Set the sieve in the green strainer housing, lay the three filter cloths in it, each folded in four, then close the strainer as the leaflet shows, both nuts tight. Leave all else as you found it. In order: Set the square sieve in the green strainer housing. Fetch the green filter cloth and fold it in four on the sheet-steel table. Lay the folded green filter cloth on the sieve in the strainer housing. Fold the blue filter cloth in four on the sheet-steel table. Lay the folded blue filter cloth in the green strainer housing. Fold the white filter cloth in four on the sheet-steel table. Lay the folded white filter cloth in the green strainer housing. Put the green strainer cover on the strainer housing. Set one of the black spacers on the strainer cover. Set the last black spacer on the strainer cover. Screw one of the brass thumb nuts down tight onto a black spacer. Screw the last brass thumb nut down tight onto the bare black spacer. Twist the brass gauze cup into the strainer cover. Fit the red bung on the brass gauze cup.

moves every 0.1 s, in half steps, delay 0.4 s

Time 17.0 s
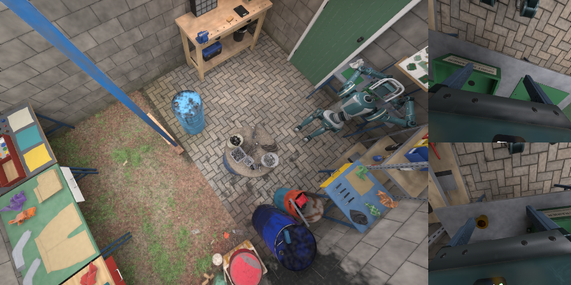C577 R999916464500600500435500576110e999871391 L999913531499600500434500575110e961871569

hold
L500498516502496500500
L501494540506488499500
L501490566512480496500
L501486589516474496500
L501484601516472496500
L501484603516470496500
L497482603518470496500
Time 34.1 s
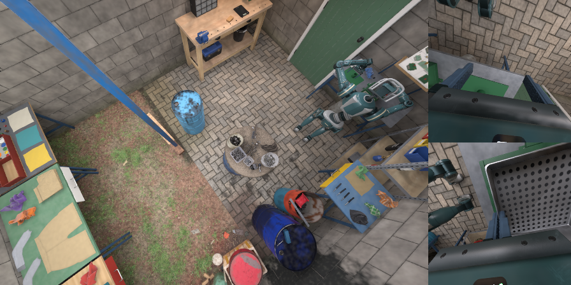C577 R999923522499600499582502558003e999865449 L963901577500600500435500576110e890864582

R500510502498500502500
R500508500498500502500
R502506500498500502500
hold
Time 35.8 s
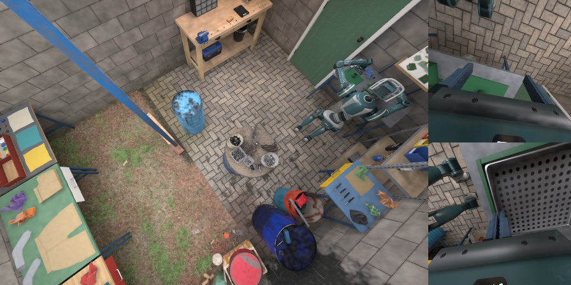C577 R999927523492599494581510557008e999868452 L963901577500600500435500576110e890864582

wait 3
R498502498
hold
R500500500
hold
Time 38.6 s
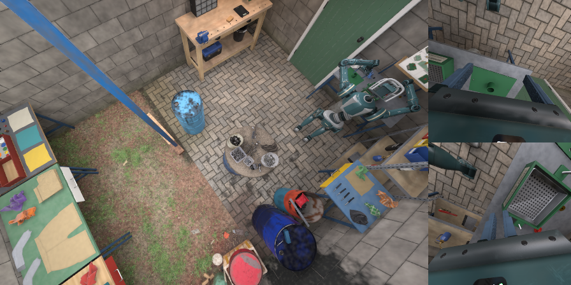C577 R999892503502600501518499598016e999855431 L972891567507600506435500576110e898856581

R497486476499468494500 L512486486502500498500
R497486476499468494500 L512488486502500498500
R497486478501466494500e497494474 L512488486501500496500
R497484478501466494500e492484469 L512488486501500496500
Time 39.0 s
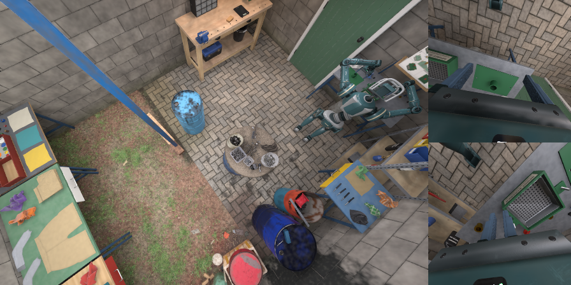C577 R999889497506600503492497600016e999854426 L975888564508599507435500576110e901854581

R497482478501466494500e492486471 L510486487504500498500
R497484478501466494500e497496474 L513486488
R497486478501470494500 L513488488502500498500
R497488480501472496500 L511490489
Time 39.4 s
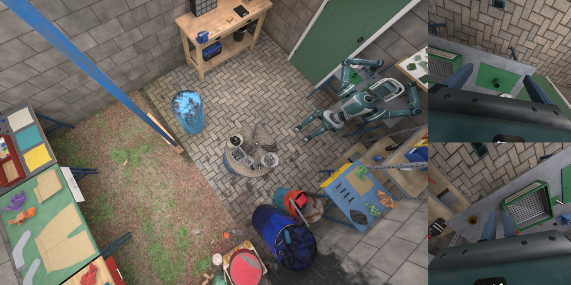C577 R999886493509599505469498595016e999853421 L977885561510599509435500576110e903851580

R498490484501476496500 L507492491502500498500
R498492488499482496500 L505494493
R499494494500490498500 L504496498
L502498500
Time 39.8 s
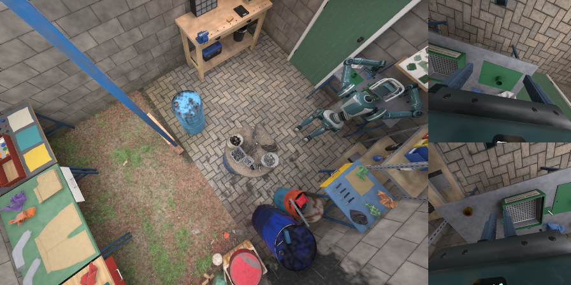C577 R999882487512599510444499583016e999852415 L980882558512599511435500576110e906848579

hold
hold
B499500499
B495499496
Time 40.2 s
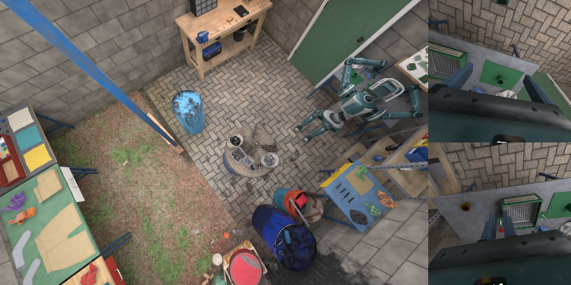C577 R999880485513598512435500576016e999853412 L982881557513599511434500576110e908847579

B486498490
B476498483
B467497477
B459496471
B452496466
B446496461
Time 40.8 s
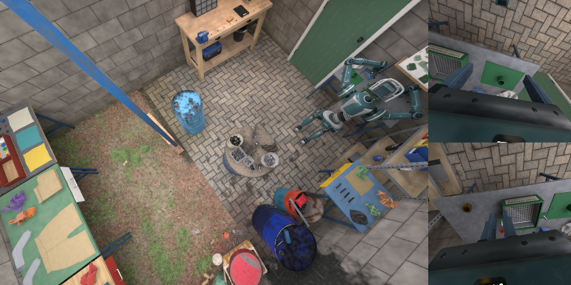C577 R999881483513598511435500576016e999853408 L982881556513599511435500576110e908847577

B441495458
B437495455
B435495453
B434495452
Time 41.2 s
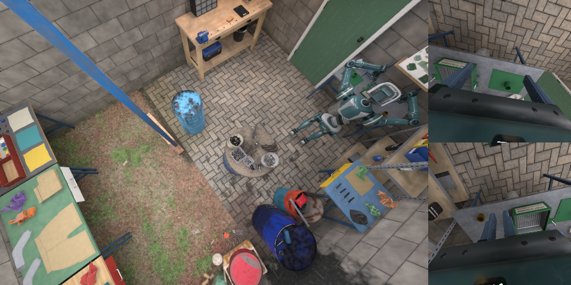C577 R999881460514598510443500582016e999853386 L977881538514599510443500582110e906847567

B433495452
B434495453
B438495455
B442495458
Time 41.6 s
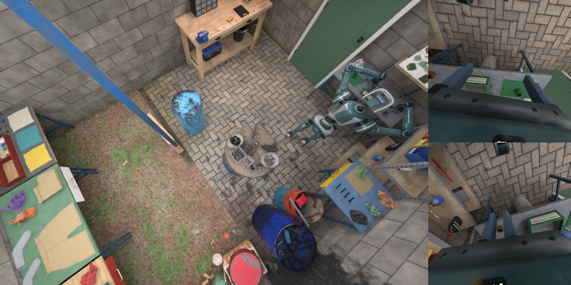C577 R999880428516598508455500589016e999853354 L968880513515599508454500589110e901847551

B447496462
B453496466
B461497471
B468497477
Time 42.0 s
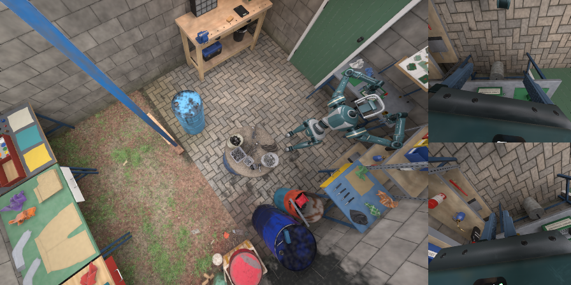C577 R984880398517598506468500595016e970853325 L954880488516599506468500595110e894847536

B477497484
B487498491
hold
hold
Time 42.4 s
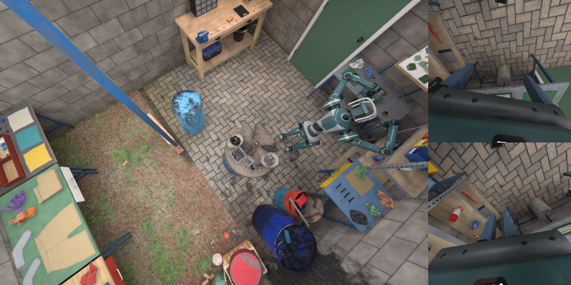C577 R962880378517598504478500598016e940853308 L942880471517599504478500598110e887847525

hold
hold
hold
hold
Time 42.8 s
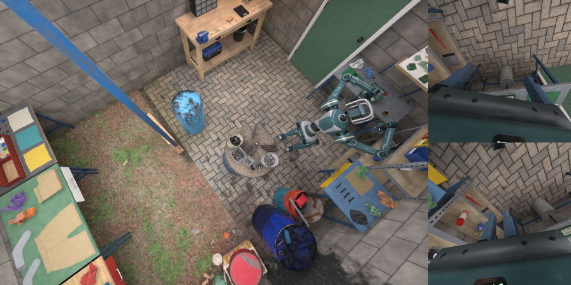C577 R955880373517598504482500598016e930853303 L938880466517599503482500598110e885847522

hold
B501498495
B501496487
B501493478
B502490469
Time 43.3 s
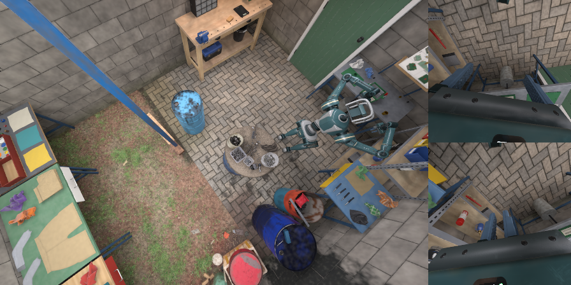C577 R956880373517598503482500598016e931853303 L938881466517599503481500598110e885847522

B503487461
B503484454
B503482448
B503480441
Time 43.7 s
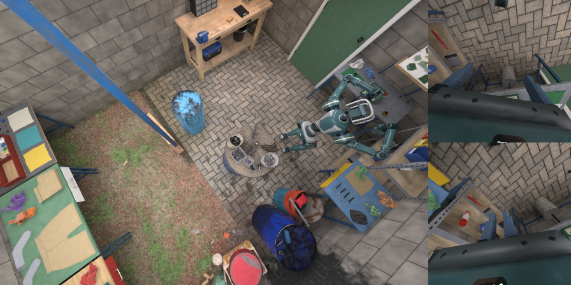C577 R955880368517598503485500599016e928853298 L941881462517599503485500599110e890847519

B504479435
B504477431
B504476427
B504475424
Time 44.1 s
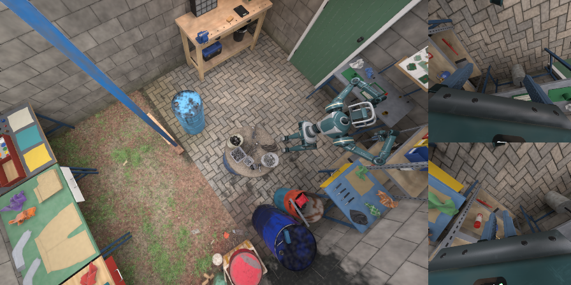C577 R952880347518598500499500600016e915853282 L951881442517599500499500600110e908847506

B504474422
B504473421
B504473420
B504473420
